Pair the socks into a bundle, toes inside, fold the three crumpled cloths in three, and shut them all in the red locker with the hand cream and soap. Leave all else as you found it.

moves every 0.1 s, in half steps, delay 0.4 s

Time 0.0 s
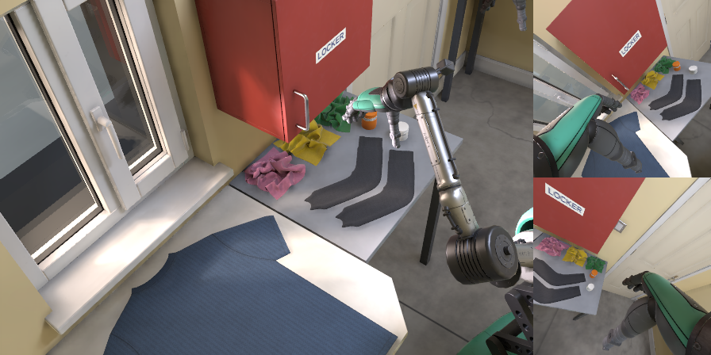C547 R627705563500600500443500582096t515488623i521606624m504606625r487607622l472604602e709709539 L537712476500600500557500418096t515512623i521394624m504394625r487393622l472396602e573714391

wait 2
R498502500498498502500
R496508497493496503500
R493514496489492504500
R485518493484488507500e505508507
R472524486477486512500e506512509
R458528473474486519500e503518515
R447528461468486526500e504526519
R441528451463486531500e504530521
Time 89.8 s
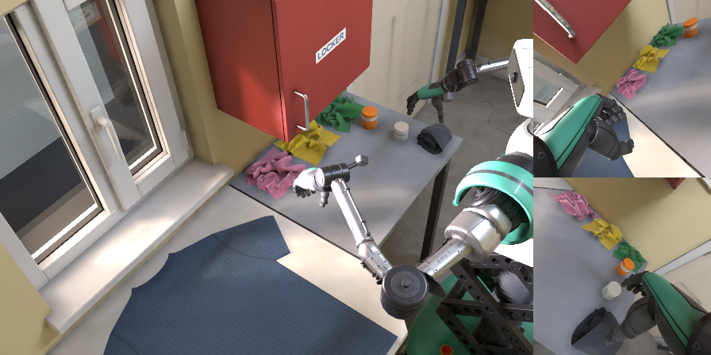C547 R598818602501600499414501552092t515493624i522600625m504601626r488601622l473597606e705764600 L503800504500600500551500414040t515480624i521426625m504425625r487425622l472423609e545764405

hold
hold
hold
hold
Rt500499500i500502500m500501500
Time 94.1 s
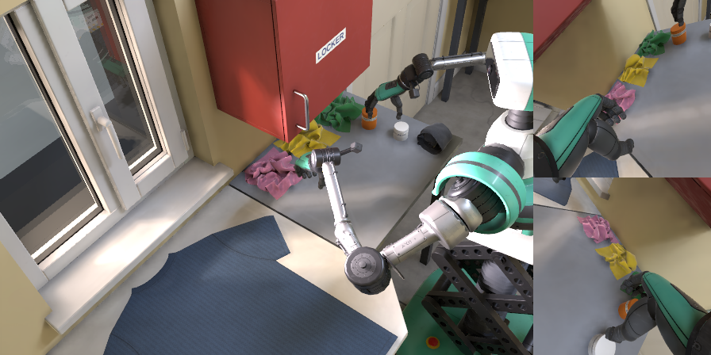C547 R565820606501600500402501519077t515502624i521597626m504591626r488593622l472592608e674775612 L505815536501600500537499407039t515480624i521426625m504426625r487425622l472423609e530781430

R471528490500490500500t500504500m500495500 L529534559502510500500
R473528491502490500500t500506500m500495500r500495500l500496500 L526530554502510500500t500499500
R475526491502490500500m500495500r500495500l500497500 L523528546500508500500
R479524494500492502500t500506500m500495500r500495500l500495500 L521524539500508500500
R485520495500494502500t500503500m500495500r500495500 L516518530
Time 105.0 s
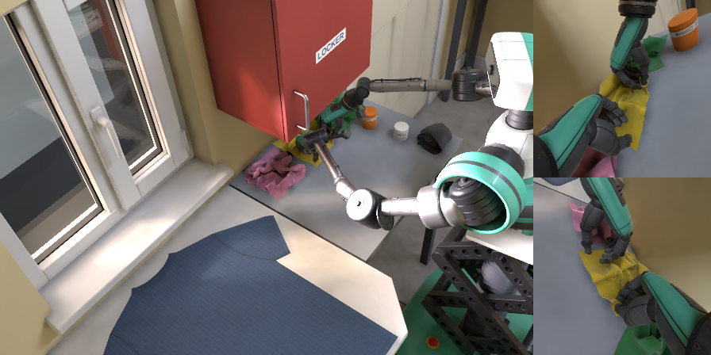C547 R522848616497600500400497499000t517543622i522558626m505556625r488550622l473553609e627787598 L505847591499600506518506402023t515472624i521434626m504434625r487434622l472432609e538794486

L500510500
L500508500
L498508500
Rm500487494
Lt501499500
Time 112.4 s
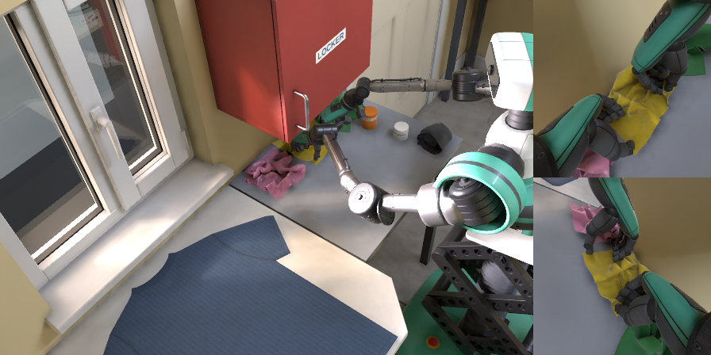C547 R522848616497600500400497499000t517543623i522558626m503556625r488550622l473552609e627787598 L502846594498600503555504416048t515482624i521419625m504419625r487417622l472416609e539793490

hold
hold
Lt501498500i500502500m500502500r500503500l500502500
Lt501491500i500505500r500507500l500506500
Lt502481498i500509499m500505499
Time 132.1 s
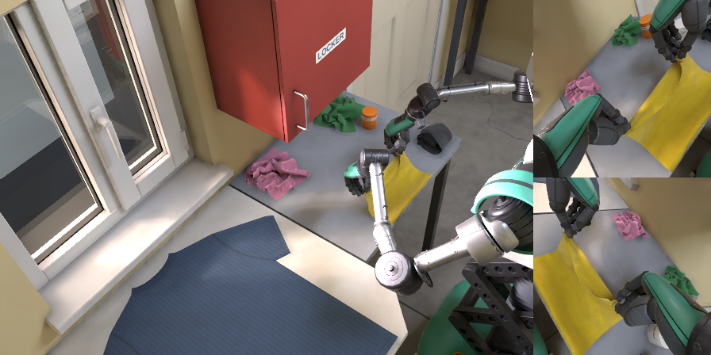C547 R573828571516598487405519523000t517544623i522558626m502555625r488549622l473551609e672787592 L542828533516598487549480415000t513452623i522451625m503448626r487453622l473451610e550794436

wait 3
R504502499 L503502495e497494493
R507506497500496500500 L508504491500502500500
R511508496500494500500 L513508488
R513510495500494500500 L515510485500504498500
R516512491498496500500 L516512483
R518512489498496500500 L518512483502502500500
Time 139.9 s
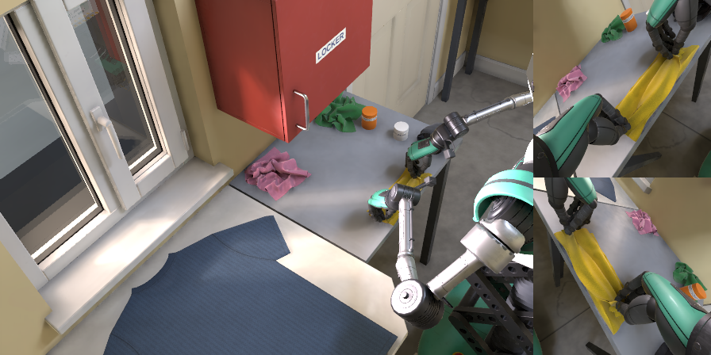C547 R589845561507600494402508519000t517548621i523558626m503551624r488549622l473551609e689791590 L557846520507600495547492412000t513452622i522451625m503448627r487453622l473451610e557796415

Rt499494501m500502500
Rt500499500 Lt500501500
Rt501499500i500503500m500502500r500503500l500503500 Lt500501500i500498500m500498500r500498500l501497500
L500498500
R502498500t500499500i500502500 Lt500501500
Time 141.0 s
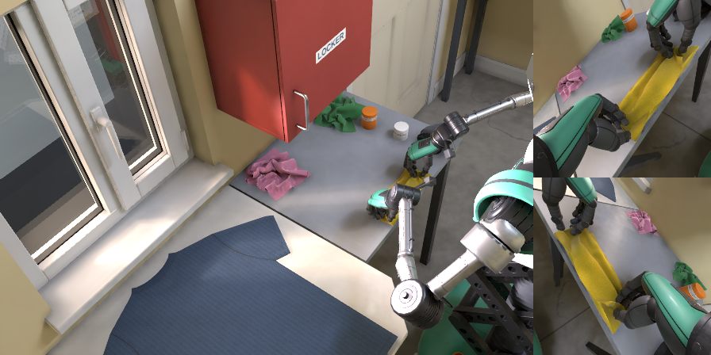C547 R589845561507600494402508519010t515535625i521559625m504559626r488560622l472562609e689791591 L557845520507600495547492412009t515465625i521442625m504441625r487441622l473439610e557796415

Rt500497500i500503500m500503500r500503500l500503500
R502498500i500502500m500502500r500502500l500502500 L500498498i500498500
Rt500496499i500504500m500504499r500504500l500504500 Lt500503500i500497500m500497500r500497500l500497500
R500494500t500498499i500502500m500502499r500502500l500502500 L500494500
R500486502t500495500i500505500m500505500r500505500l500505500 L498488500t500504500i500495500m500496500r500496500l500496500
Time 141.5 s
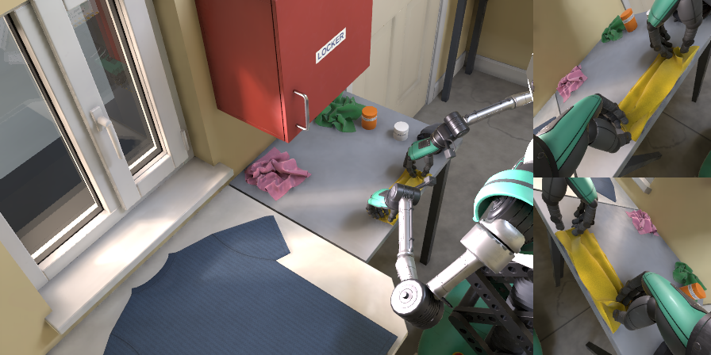C547 R589845561507600494402508519015t515532625i521562625m504562626r488563622l472565609e689791591 L557845520507600495547492412015t515468625i521438625m504438625r487438622l473436610e557796416

R499478504t500497500i500503500m500503500r500503500l500503500 L496480499t500502499i500498500m500498500r500498500l500498500
R499472506t500494500i500505500m500505500r500505499l500505500 L496472501t500505500i500495500m500495500r500495500l500495500
R497468505t500497500i500502500m500502500r500502499l500502500 L493468503t501502500i500498500m500498500r500498500l500498500
R492464511502500500500t500495500i500505500m500505500r500505500l500505500 L485466505t501505500i500495500m500495500r500495500l500495500
R485464515502500502500i500503500m500503500r500503500l500503500 L478464508502502502500t500503500i500498500m500498500r500498500l500498500
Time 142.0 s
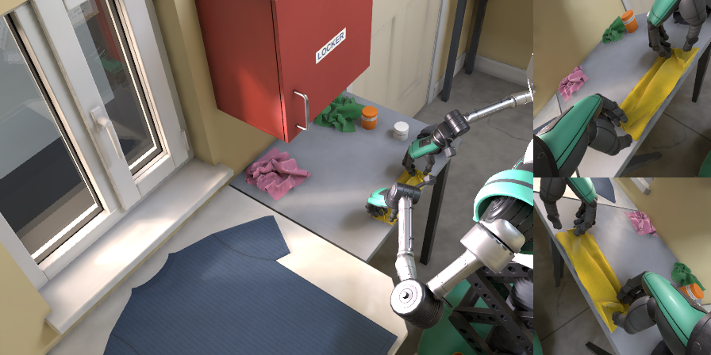C547 R589843561507600494402508519025t515527624i521567625m504567625r488568622l472570610e690790591 L557843520507600495547492412024t515473625i521434625m504434625r487433622l473431610e557796415

R480464520503500505500t500495500i500505500m500505500r500505500l500505500 L469462512503504505500t500506500i500495500m500495500r500495500l500495500
R474462525505500505500t500497500i500502500m500502500r500502500l500502500 L460462516505504507500t500503500i500498500m500498500r500498500l500498500
R470462527505500505500t500496500i500504500m500504500r500504500l500504500 L458462518505504505500t500505500i500495500m500495500r501495500l500495500
R470468527505500505500 L460466518505504505500t500502500i500498500m500498500r501498500l500498500
R475474522503500505500t501496500i500504500m500504500r500504500l500504500 L464472515505504505500t500505500i500495500m500495500r500495500l500494500
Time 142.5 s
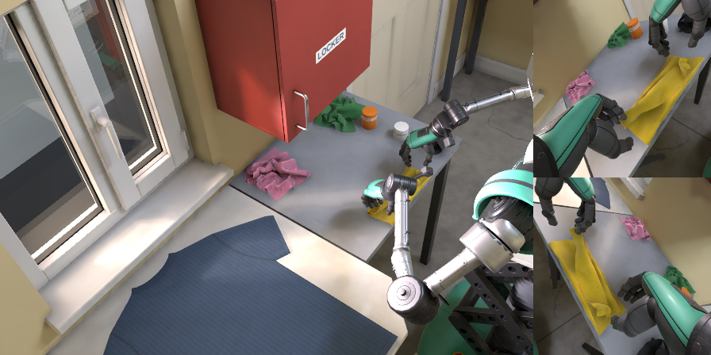C547 R587834564506600495402506520037t515521624i521573625m504573625r488573622l472575610e688788592 L553834521505600496547494412034t515478624i521429625m504428625r487428622l473426610e555793417

R482482517503500505500r500503500 L475480511r500496500
R492490509 L487488505502502502500
Rt500499500
hold
hold
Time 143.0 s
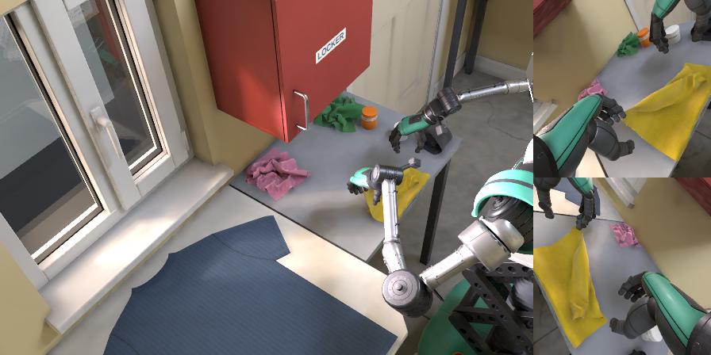C547 R579826571501600499402501520047t515516624i521578625m504578625r487578621l472581610e684786594 L542826526501600500543499410045t515483624i521423625m504423625r488422622l472420610e552791419

hold
R500500498500502500500t500501500l500501500 L500500500t500499500i500501500m500501500r500501500l500501500
R501502496500508500500t500504500i500498500r500499500l500499500 L497504504500496500500
R504504491500516500500t500509499i499496500m500498500r500497500l500497500 L494508507500494500500t500498500i500502500m500502500r500502500
R505508487500524500500t500502500i500499500m500500501 L492512509500492500500t500495500m500501500l500502500
R505510485500530500500t500509499i500495500m500496500r500496500l500497500e487512495 L490514510500490500500t500498500i500502500m500502500r500502500l500500499
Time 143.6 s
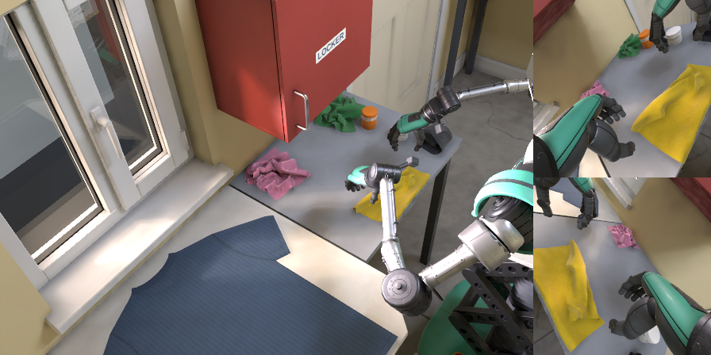C547 R579825572500600500402500520049t515515624i521579625m504579625r487580621l472581610e684786594 L541825526500600500543500410049t515485624i521421625m504421625r488420622l472418610e551791420

R505512485500532500500t500498500i500499500m500498500r500498500l500500499 L489518512500488500500t500495500i499503500r500502500l500503500e500506512
R504512482500534500500t500503500i500497500r500497500l500497500 L489520514500488500500t501490498i499506499m500503499r500503500l500503500
R504516480500536500500t501511498i500493499m500496499 L487520514500490500500t500499500i500501500m500501500r500502500l500503500
R506518481500536500500t500501501i500497500m500495500r500497500l500496500 L487522512500490500500t500495499i500503500m500502500r500502500l500503500
R506520481502534500500t500505500i500496500m500497500 L490522510502490502500t499504501i500499501
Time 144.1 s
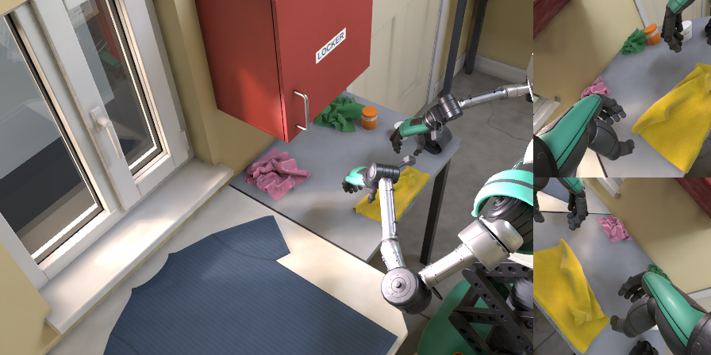C547 R580827569500600500408500539039t515522624i521575625m504577625r487576621l472578610e682788593 L539828529500600500549500413043t515482624i521424625m504423625r488423622l472420609e552793422

R506520483502532500500t499495501i500500501r500498500 L492522509502492502500t500502500i500501500m500502500r500502500l500502500
R505522485500528500500t499500500r500498500l500498500 L494522507500494500500t500499500i500501500m500501500
R504522489500522498500t500499500i500499500m500498500r500498500l500497500 L497522504500496500500t500501500i500501500m500502500
R504522491500516498500t500501500i500498499m500499500r500497500 L500522502
R501522494500510500500t501509498i500494498m500498499 L500524500
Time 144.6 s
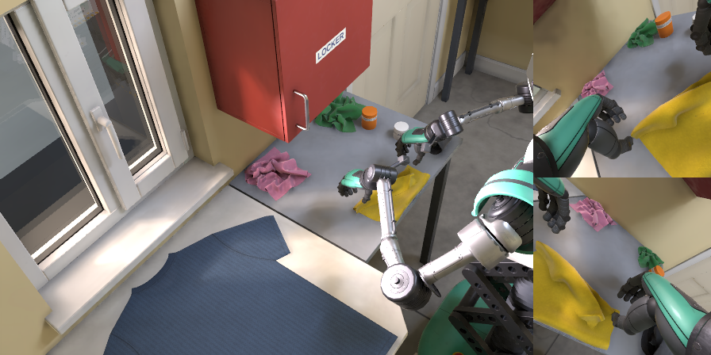C547 R581832564500600500425500567029t515527624i521570625m504572625r488573621l472574609e676794588 L536834532500600500557500418035t515477624i521427626m504426625r488425622l472424609e552795426

R500524498t500499500i500499500m500500501 L500526500
R500528500500502500500t500505499i500497500m500498500 L500526500
R502530500t499495501i500503501m500499500 L500524500
R502532498t500497501m500498500 L500522500
R500526500e502502500 L500518500
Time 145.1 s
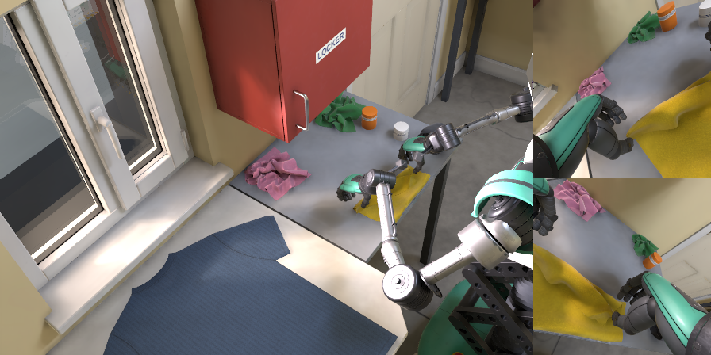C547 R582838562500600500437500578024t515529623i521566624m504570625r488569621l472571609e672799584 L536841533500600500559500419035t515478624i521428626m504428625r488427622l472425609e554798427

R500520500 L500512500
R500512500 L500506500
hold
hold
L500500498
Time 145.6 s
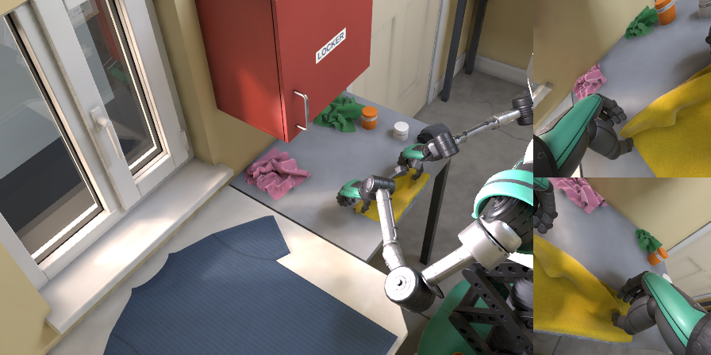C547 R582845562500600500438500578028t515526624i521568625m504569625r488569621l472571609e673801583 L536847533500600500559500419035t515479624i521428626m504428625r488427622l472425609e555800427

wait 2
Rt500504500i500498500m500499500r500495500l500495500 Li500501500r500503500l500503500
Rt501512497i500494499m500497499r500494500l500494500 Lt501492499i500505499m500502500
Rt502520494i500490497m500494498 Lt500499500i500502500l500502500
Ri500491497m500494498r500496500l501496500 Lt500493499i500504499
Rt500506498i500496499m500497499 Lt501485496i500508498m500504499
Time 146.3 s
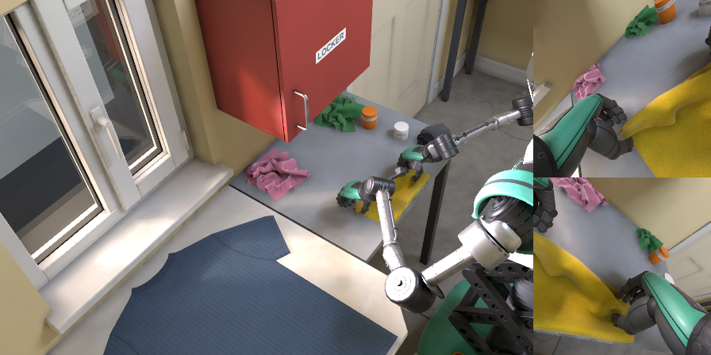C547 R582846561500600500438500578028t515526624i521568625m504569625r488569621l472571609e673802583 L536847533500600500559500419035t515479624i521428626m504428625r488427622l472425609e556800427

Rt499496502i500501501m500500501r500498500l500498500 Lt500501500i500499500m500501500
Rt499499501i500499500m500499500r500498500l500498500 Lt500505501i500497501m500499500r500504500l500504500
Rt500500501i500499500m500499500 Lt500502501i500499500m500501500r500507500l500507500
Rt501509497i499494499m500496499r500498500l500498500 Lt500502501i500501500m500501500r500502500l500502500
Rt501510497i499494499l500498500 Lt500498501i500504501m500504501r500502500l500502500
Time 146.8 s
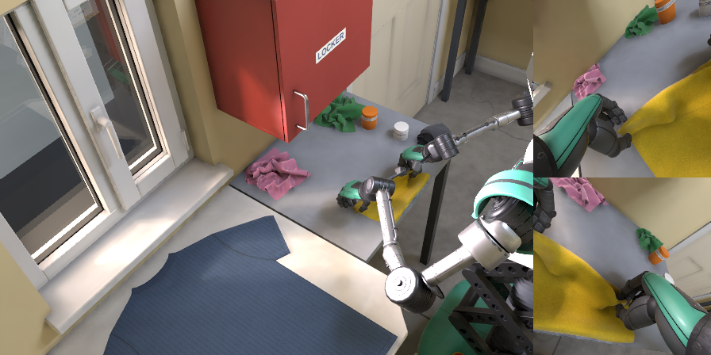C547 R582846561500600500438500578003t517543620i521559623m504563623r488561621l473564609e673802583 L536847533500600500559500419018t516467622i521436624m504431624r488430622l472428609e556800427

Rt501507498i500495499m500497500r500498500l500498500 Lt499501501i500500501m500501501
Rt500503499i500497499r500498500l500498500 Lt501485496i500506498m500503499
Rt500500501r500498500l500498500 Lt500499500i500501500m500502500
Rt499497501i500499500m500499500r500498500l500498500
Rt500500501i500498500 Lr500503500l500503500
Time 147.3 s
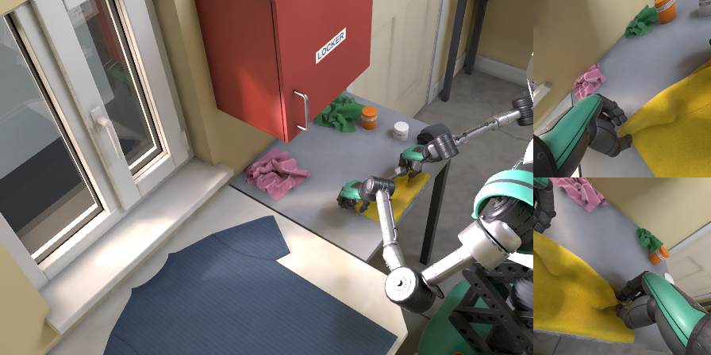C547 R582846562500600500438500578000t516544621i520558624m504560624r488559621l472561609e673802583 L536847533500600500559500419024t515472624i521434626m504433625r488434622l472432609e556800427

R502500500t500501500m500499500l500499500 Lt501487497i500507498m500503499r500505500l500505500
Rt500501500r500499500l500499500 Lt500499500i500503500m500502500r500502500l500502500
Rt500499500i500499500r500498500l500498500 Lt500491498i500506499m500503499r500505500l501505500
R500500500 Lt501484494i500510497m500506498r500504500
Rt500504498i500496499m500498500 L500500500t504469485i499518493m500510496r500505500l500505500
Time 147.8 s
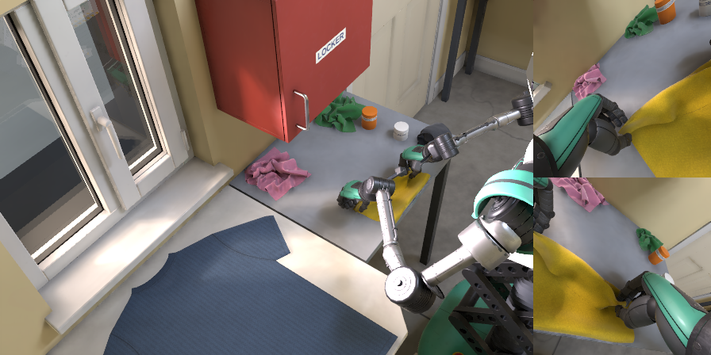C547 R582846562500600500438500578002t516542622i521557624m504559624r488556621l472558609e673802583 L536847533500600500559500419020t515470624i521436626m504435625r488436622l472434609e556800427

Rt501511496i500493498m500496499 Lt504471484i499517492m500510496
R500500500t503522490i499488495m501494498 Lt505470482i499520491m500509497r500503500l500503500
Rt504530483i499483492m501491496 Lt505470482
Rt505531481i499480491m501491496r500499500l500499500 Lt505470482i500522491m500507498r500502500l500502500
Rt506529482 Lt507469481i503523490m501507497r500502500l500502500
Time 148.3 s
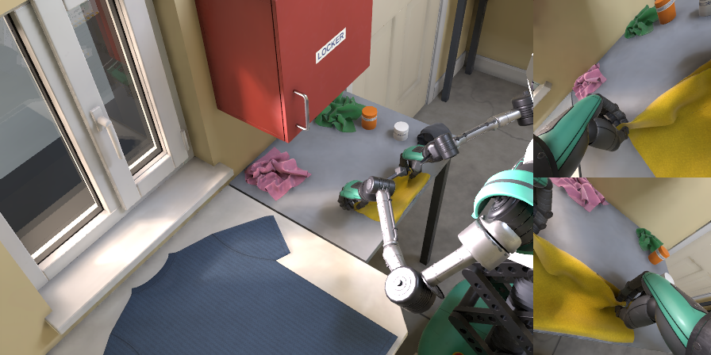C547 R582847562500600500438500578000t516542622i521556624m504558624r488554621l472556609e674802583 L536847533500600500559500419000t516457621i521443624m504443623r488443622l472441609e556800427

Ri499477490m500495498r500498500 Lt506469481i501524490m501508497r500503500l500503500
Rl500499500 Lt505470482m501509497
Rt508527483l500499500 Lm501510496
Ri500476489m500494497r500499500l500498500 Li495522489r500501500l500501500
Rt506527483i499475489 Lt506471482i495523489m500512495r500502500l500502500
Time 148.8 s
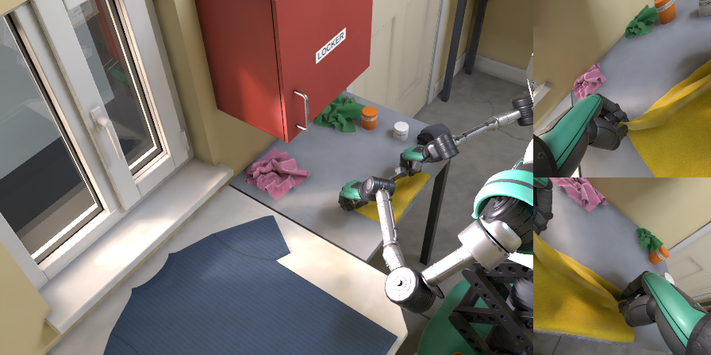C547 R582847562500600500438500578000t512549619i517558625m504552622r488553621l472555609e674802583 L536847533500600500559500419000t515453620i524444625m504445623r488446622l472444609e556800427

R500498502500498500500m501493497r500499500
R499494504500494498500 L504494499498500500500
R496486507498488498500t506528482r500499500l500499500 L509486498498502498500t507470481i496524488
R494478511496480497500t506528482 L511478498496504497500t507470481i497525488r500501500l500501500
R491472514496474497500i498474488r500499500 L513474497495504497500
R491470514497472495500 L515470497495504497500m503512494
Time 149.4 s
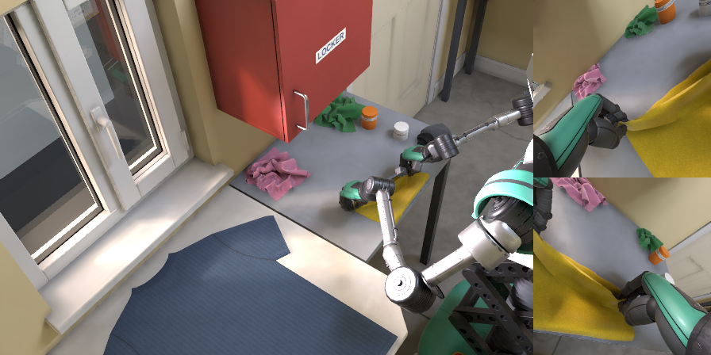C547 R582847562500600500437500578000t514550619i521558626m504551622r488552622l472553609e674801583 L536847533500600500559500419000t514452620i523444625m503444625r488449622l472448609e556800427

R491468516495472495500m500492497 L515470495495504497500
R491470514495472495500 L515470495495504497500
R491472514496474497500m500492496 L513474497496504497500t507470481
R494478511496480497500t506529482r500499500l500499500 L511480498496504497500m500513494
R496482509498486498500 L509486498496504497500
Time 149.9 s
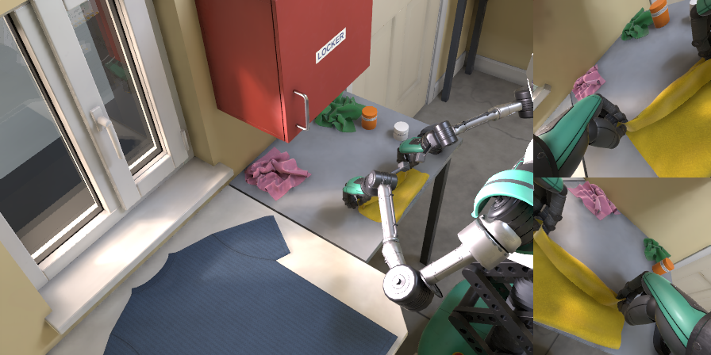C547 R580841565503600498424504565000t515550620i522558626m505551623r488550622l472552609e675797587 L539842532502600497557496418000t513451620i521444626m503445625r488451622l472449609e554798428

R497490504498492500500 L504490499
Rt506528481 Li498526487
R500500500500500500500
hold
hold
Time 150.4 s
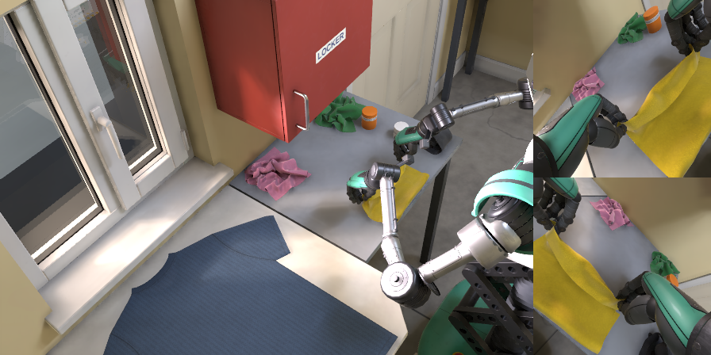C547 R579834568508600496412508547000t515551620i522559626m504551623r488550622l472552609e676792590 L542836531504600493554492416000t513451620i521444626m504444625r488451622l472449609e553797429

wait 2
R504500501500498498500 L509500496498498498500
R510502502499494496500 L516502491496498497500
R514506503497492495500 L521504486496498497500
R516508501497492495500 L524506484496496497500
R516508499499494496500 L526506483496496497500e500496490
R515510497498496498500 L526506483496496497500
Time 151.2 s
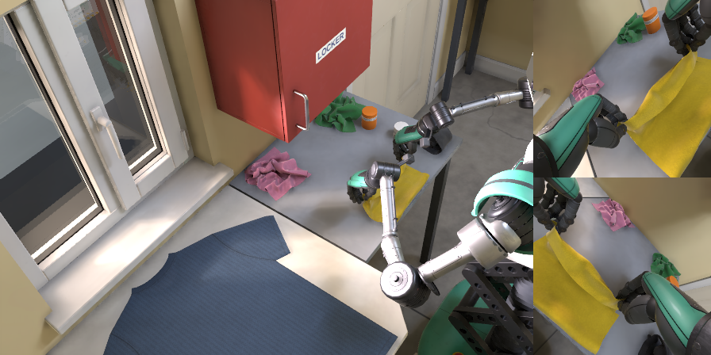C547 R579834568508600496411509546000t515551620i522559626m504551623r488549621l472551609e676791591 L543835530505600492554491416000t514451620i522444626m504444626r488451622l472449609e553796429

R515512495498498498500 L524508482
R516514493e512496502 L522514484498498500500
R518516491 L519516486498496500500
R518518491 L520518484
R518520489 L520520484500498500500
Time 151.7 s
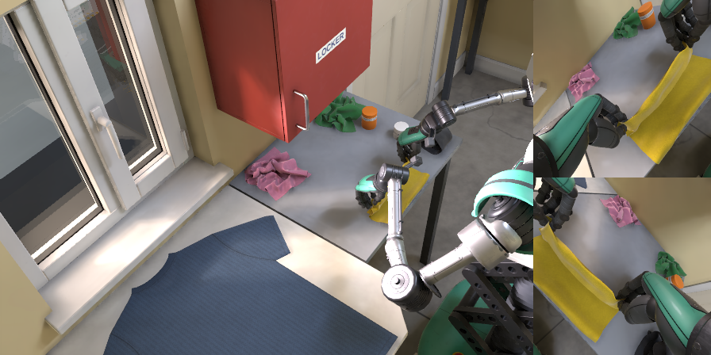C547 R583836568512599495409513540000t515551620i522559626m504551623r488549621l472551609e680791591 L549837526508599489556487418000t514451620i522444626m504444626r488451622l472449609e553796426

R517518489 L517518487500498500500
R514514491 L514514491500498500500
R509510494 L509510494
R507506497 L505508495
hold
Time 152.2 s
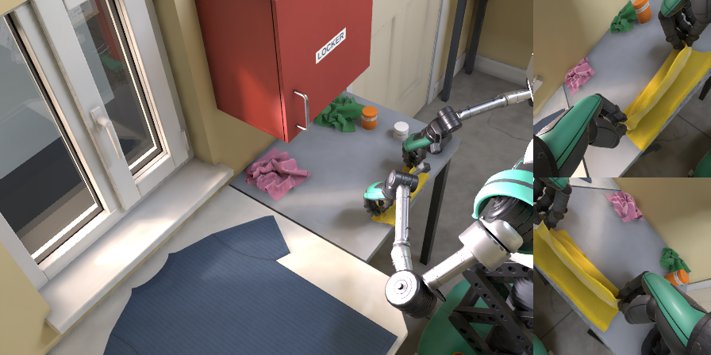C547 R587841566513599494409514540000t515551620i522559626m504551623r488549621l472551609e683791591 L555841522508599489558486420000t514451620i522444626m504444626r488451622l472449609e555797422

L500500500
hold
hold
hold
R498496502497500493500 L496496501495500497500
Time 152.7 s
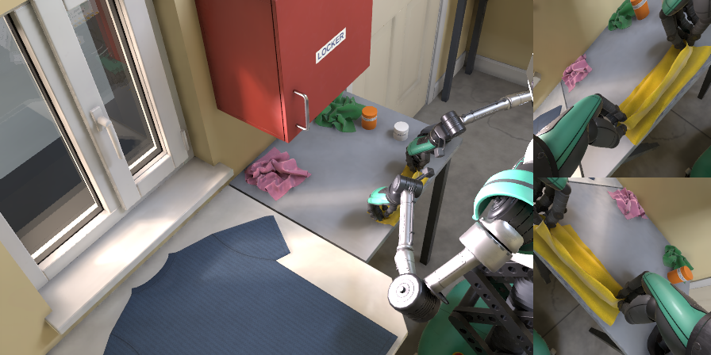C547 R590844564513599494409514540000t515551620i522559626m504551623r488549621l472551609e685791591 L557844520508599489559486420000t514451620i522444626m504444626r488451622l472449609e556798421

R495492503495500487500 L493494505487500491500
R493490505492500480500 L490490508482500486500
R493490505492500478500 L490490508482500486500
R495490503491500482500 L490490508484500489500
R498492502495500487500t506527482 L495492505487500491500
R498494502t504519489i498479491m500496498r500502500l500502500 L497494504t505479488i497520491m501510495r500498500l500498500
Rt502501499i499490496m500502500r500506500l500506500 Lt503497499i498508497m501504498r500494500l500495500
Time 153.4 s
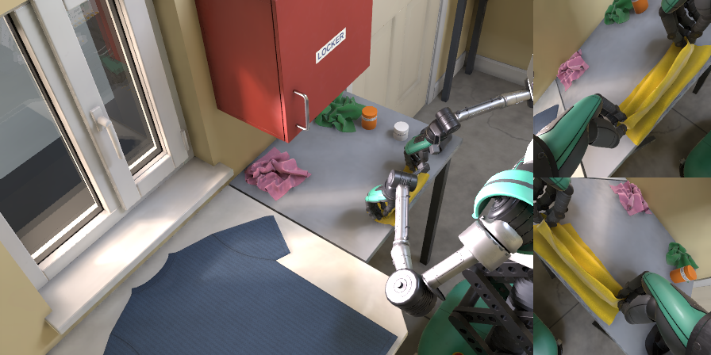C547 R589842565521597490411523539000t515551620i522559626m504551623r488549621l472551609e681791591 L556843521514597481558476422000t514451620i522444626m504444626r488451622l472449609e555798426

Rt500487504i498498499m500506502r500508500 L500498500500500500500t501511503i498500499m500500499r500492500l500494500
Rt500484505l500506500 Lt500513504i494497500m500499499l500495500
Rt501482505i497499499 Lt501514504i497499499l500495500
Rt501486503i498501500m500504501r500503500l500504500 Lt501511503i497497500m500497500r500497500l500495500
R500498500t500495500i499503500m500504500r500503500l500504500 Lt500505501i499496500r500497500l500495500
